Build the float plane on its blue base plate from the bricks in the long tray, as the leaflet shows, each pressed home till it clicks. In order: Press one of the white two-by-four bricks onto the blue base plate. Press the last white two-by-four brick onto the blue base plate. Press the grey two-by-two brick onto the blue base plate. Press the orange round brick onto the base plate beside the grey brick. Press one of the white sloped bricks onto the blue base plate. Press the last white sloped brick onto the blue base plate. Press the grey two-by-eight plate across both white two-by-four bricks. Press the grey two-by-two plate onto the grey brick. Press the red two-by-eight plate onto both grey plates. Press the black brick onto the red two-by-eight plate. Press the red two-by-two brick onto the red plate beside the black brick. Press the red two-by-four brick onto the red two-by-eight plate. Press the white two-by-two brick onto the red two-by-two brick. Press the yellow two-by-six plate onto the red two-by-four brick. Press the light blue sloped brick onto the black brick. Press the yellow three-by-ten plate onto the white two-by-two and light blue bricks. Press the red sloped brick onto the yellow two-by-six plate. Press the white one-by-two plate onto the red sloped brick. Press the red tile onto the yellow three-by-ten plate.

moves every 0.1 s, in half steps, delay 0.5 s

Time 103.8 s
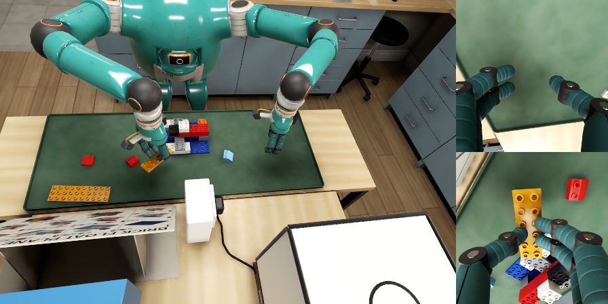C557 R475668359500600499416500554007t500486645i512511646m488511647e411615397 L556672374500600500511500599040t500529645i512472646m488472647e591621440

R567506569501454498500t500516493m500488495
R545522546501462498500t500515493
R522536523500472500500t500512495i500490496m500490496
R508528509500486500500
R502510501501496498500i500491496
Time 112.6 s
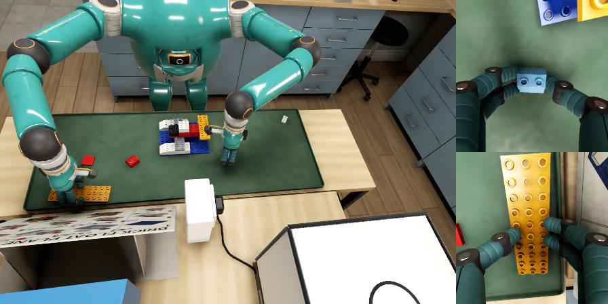C557 R420687330499600500504500400023t500480645i512520646m488520646e388633397 L524689369499600499512501599026t500521644i512478646m488479646e576627424

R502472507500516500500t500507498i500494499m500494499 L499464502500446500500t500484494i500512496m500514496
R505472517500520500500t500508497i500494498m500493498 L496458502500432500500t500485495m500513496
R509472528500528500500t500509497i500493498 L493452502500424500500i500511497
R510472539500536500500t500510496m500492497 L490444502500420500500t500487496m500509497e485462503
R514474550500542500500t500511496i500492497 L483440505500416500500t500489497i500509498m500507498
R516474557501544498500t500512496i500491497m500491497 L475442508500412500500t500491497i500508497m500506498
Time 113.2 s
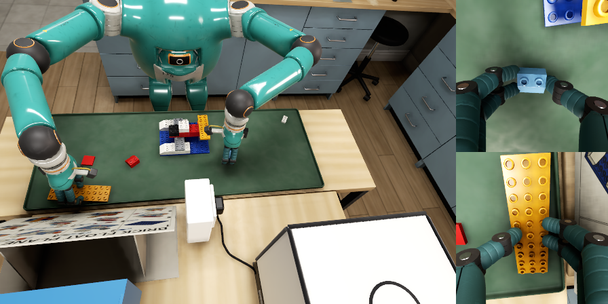C557 R420684330499600500499500400023t500480645i512520646m488519646e388632397 L524685369500600499494501600026t500522645i512478646m488479646e576624425

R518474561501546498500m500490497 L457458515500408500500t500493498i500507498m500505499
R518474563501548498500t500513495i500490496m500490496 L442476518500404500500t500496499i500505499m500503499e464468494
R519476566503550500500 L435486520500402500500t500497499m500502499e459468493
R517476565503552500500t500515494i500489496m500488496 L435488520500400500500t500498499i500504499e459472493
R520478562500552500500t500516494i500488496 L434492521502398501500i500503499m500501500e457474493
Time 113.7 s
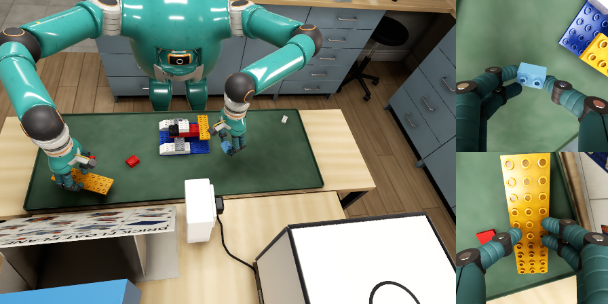C557 R423677340499600499469499405022t500480645i512519646m488519646e380627402 L521671370500600499429501570024t500520645i512478646m488481646e572616425

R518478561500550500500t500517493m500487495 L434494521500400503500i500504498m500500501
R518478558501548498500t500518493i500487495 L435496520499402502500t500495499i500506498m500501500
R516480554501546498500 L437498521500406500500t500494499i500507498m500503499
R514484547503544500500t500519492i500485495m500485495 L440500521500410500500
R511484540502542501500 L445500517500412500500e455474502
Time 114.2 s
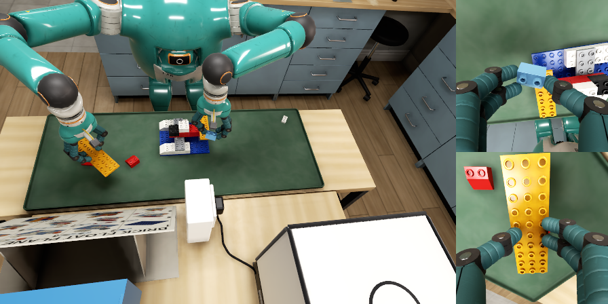C557 R428671358500600500430500429022t500480645i512519646m488519646e373622408 L506665375501600500401501488025t500522645i512477647m488481646e561608424

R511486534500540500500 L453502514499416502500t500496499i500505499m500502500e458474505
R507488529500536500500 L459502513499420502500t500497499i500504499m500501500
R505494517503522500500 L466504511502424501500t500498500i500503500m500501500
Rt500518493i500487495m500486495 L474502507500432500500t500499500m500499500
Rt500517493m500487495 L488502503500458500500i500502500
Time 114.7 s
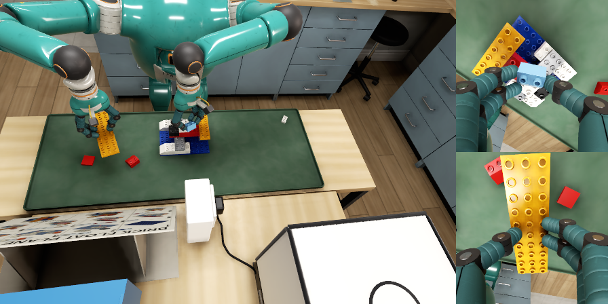C557 R432666372500600500407500464022t500480645i512519646m488519646e369619412 L489665381500600500445500416025t500521645i512477646m488481646e549601423

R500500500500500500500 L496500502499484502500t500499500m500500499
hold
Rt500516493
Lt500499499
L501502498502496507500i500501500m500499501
